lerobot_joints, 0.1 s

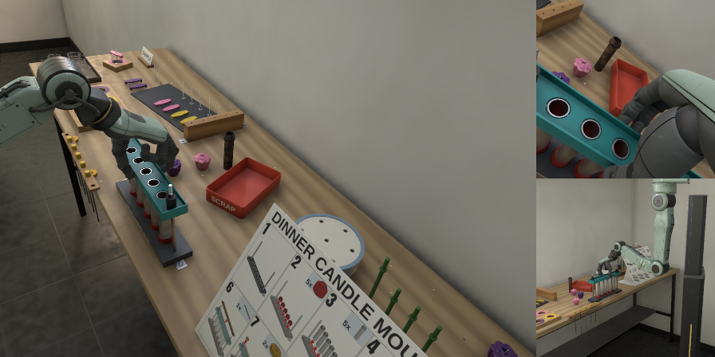R joints 25 -4 117 1 -76 -2, 509 -178 160, 0 0 -100, 92 -40 1, 50, tips 19 21 149, 31 91 150, 8 91 150, -13 52 67. Torso joints 832. Base. Camera 41 -715 689, 71 35 -61, 52 -85 11
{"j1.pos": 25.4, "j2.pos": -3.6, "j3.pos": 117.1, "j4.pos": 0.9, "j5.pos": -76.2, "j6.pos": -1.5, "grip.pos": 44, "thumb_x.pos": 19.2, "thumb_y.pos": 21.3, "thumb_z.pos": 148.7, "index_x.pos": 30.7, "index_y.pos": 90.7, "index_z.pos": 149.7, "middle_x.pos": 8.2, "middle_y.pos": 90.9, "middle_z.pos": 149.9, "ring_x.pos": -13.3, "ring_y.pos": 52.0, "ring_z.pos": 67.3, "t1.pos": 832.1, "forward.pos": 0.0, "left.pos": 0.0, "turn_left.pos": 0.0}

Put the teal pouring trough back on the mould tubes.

{"j1.pos": 25.3, "j2.pos": -3.6, "j3.pos": 117.1, "j4.pos": 0.9, "j5.pos": -76.1, "j6.pos": -1.5, "grip.pos": 46, "thumb_x.pos": 19.2, "thumb_y.pos": 20.0, "thumb_z.pos": 148.2, "index_x.pos": 30.7, "index_y.pos": 93.0, "index_z.pos": 149.9, "middle_x.pos": 8.8, "middle_y.pos": 93.3, "middle_z.pos": 149.9, "ring_x.pos": -13.3, "ring_y.pos": 52.1, "ring_z.pos": 67.4, "t1.pos": 832.0, "forward.pos": -0.1, "left.pos": 0.0, "turn_left.pos": 0.0}
